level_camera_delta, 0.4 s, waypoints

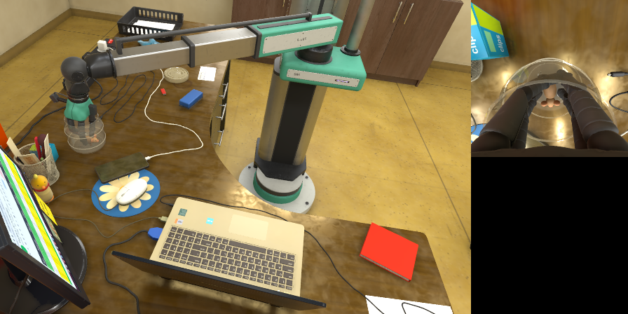R -445 744 858, -13 99 2, 15 0 99, 0, tips 18 12 140, 18 20 157, -18 22 155, -18 -22 155. Camera 1536, 6 68 73, 100 -9 0

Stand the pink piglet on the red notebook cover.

R500502500t500507498i500492499m500497500r500504500
